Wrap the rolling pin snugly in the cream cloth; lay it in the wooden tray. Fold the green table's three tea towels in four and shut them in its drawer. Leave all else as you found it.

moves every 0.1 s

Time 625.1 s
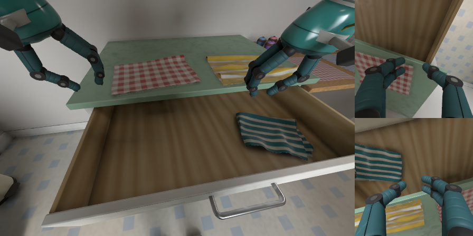C549 R549538309487598512401487495031t500475645i512524646m488524646e620448275 L449532307514597520410521462036t500527646i512474647m488474647e390440255 E491549

R491496511501493495500
R497499504
hold
hold
hold
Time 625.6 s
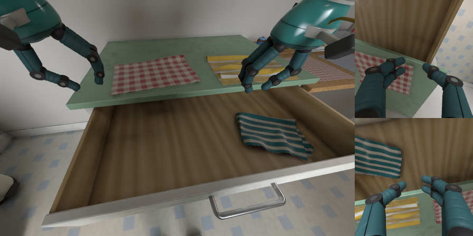C549 R547537311489599513401490491031t500475645i512524646m488524646e616448278 L449532307514597520410521462036t500527646i512474647m488474647e390440255 E491549

hold
R500501500
hold
R500501501
hold
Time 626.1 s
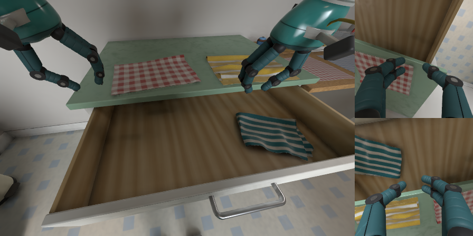C549 R547537311489599513401490491031t500475645i512524646m488524646e616448278 L449532307514597520410521462036t500527646i512474647m488474647e390440255 E491549

hold
hold
E507507
E522522
E535535
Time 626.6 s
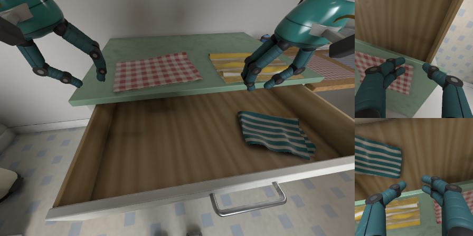C549 R548537311489599513401490492031t500475645i512524646m488524646e617448277 L450532308515597520409521463036t500527646i512474647m488474647e390439257 E492550

E535535
hold
hold
hold
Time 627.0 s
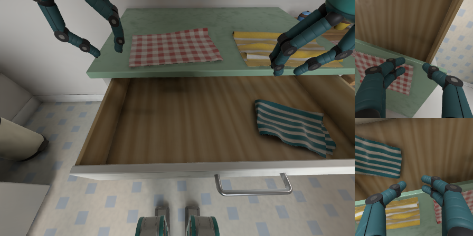C557 R559535306491599514401490506031t500475645i512524646m488524646e622445263 L461530316517597518405521476036t500527646i512474647m488474647e395437273 E500557

hold
hold
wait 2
B501501496
B503503484
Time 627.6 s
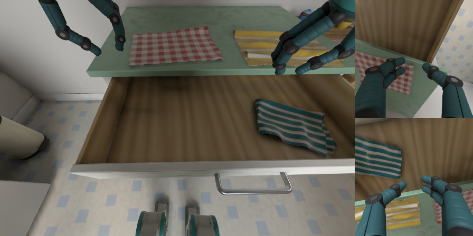C557 R559535306491599514401490506031t500475645i512524646m488524646e622445263 L461529317517597518405521476036t500527646i512474647m488474647e395437273 E500557

B506506467
B509509452
B511511442
B512511436
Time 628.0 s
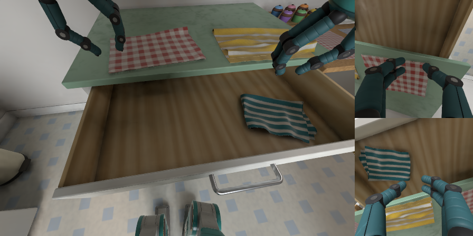C557 R559535306491599514401490506031t500475645i512524646m488524646e622445265 L461530317517597517405521476036t500527646i512474647m488474647e394437270 E500557

B513511435
B512511440
B510509448
B507507462
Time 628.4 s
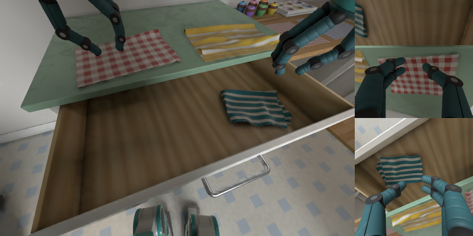C557 R559535306491599514401490506031t500475645i512524646m488524646e622445264 L461530316517597517405521476036t500527646i512474647m488474647e395437272 E500557

B503504479
hold
hold
hold
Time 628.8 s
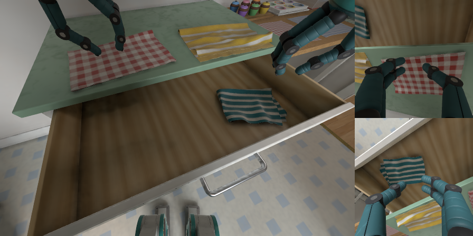C557 R559534306491599514401490506031t500475645i512524646m488524646e622445263 L461529317517597518405521476036t500527646i512474647m488474647e395437274 E500557

hold
hold
E507493
E527473
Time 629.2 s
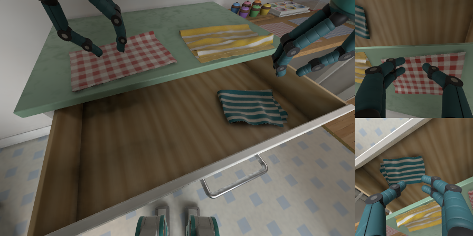C556 R560535305491599514401490508031t500475645i512524646m488524646e623445261 L462530317518597517405521478036t500527646i512474647m488474647e396437275 E501556

E552448
E566433
E559441
hold
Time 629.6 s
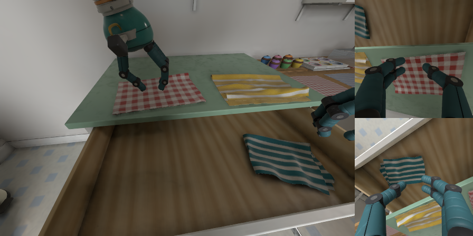C542 R576540284495599516406490532031t500475645i512524646m488524646e626450226 L485535320521597512402521502036t500527646i512474647m488474647e410442296 E515542

hold
hold
hold
hold
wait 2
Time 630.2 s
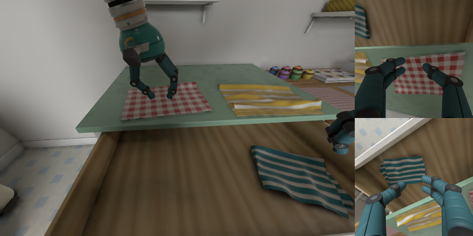C540 R578541281496599516407490535031t500475645i512524646m488524646e626451221 L488536320522597512402521505036t500527646i512474647m488474647e412443299 E517540

R484498513501496500500 L498499510501498502500
R469498526501492499500 L496499520502497503500i500501500
R463500531500491498500 L495501523502497504500
R462500531501491499500 L495502523502496504500
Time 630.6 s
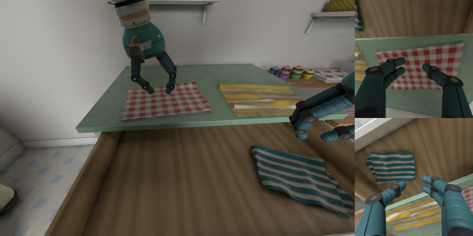C540 R565540291496599516403492525032t500475645i512524646m488524646e620453233 L486536328516598515401516502035t500527646i512475647m488474647e414443299 E517540

R463500530501490499500e475504537 L495502522503496504500
R464500529501490499500e472503535 L495501522503496504500t500499500m500501500
R463500530501491499500e471505533 L495502522502496504500
R463500530501491499500e470506531 L495502523502496504500
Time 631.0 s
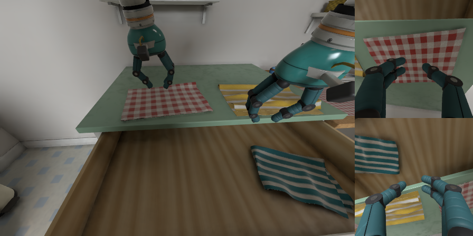C540 R549540304494598516401493510032t500475645i512524646m488524646e608456248 L483537338510598519401511496034t500526646i512475647m488475647e417444301 E517540

R464501529501491499500e469507529 L495503523502497504500
R464499530501491499500e467507526 L495501523503497504500i500501500
R463500530501491500500e464507524 L495501522503496504500
R463500530501490500500 L495502522502496504500t500499500m500501500
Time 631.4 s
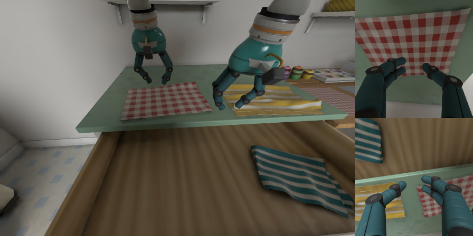C540 R532540317493598516400494496032t500475645i512524646m488524646e593459260 L481537348502597522401505491034t500526646i512476647m488475647e422446302 E517540

R464500530501490499500 L495502522502496505500
R463501529501491498500 L496503523502496504500
R459506522501494498500 L500508524500497502500
R455511514500497498500 L503514525497498500500
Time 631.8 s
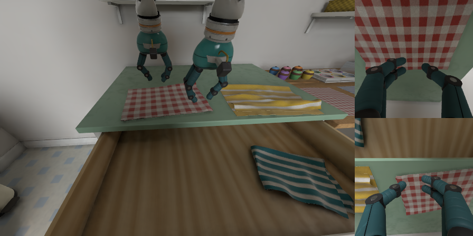C540 R515542328494599515401496485032t500475645i512524646m488524646e574464269 L480540359497598522401500486032t500525646i512476647m488476647e428450304 E517540

R453514511499498497500 L504517525495498500500
R454514511499499497500e443512507 L504515526495497500500
R456513510499499497500e440513502 L504515525495498500500
R459512510499498497500e438516496 L503515523496498500500
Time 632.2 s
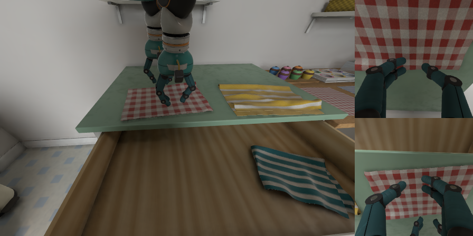C540 R495548332498599513402500482032t500475645i512524646m488524646e548470271 L481547369497599513402499483032t500525646i512476647m488476647e440463305 E517540

R472508506e455512494 L502509515498498500500
R489503502 L501504506
hold
hold
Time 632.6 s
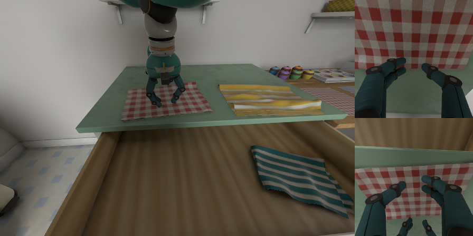C540 R489550333499599512402501481032t500475645i512524646m488524646e536473269 L482549372497599512402499481032t500525646i512476647m488476647e447469305 E517540

R501501501
hold
hold
L499500500
hold
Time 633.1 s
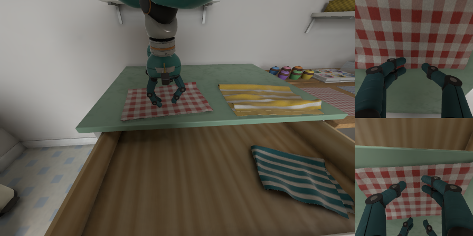C540 R490550333499599513402501481032t500475645i512524646m488524646e537473269 L482549372497599512402499481032t500525646i512476647m488476647e447468305 E517540

hold
R500505500499500501500 L500506501500500499500
R501510499 L501511501499501498500
R501513499499500501500 L502514500499501497500
